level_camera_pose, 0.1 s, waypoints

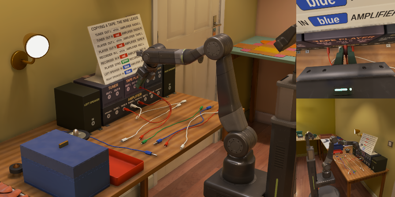R -51 785 2264, -40 86 31, 61 0 80, 11. Base. Camera 1738, 0 35 94, 100 1 0
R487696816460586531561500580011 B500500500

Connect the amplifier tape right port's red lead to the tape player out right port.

R484696818457584533561500580000
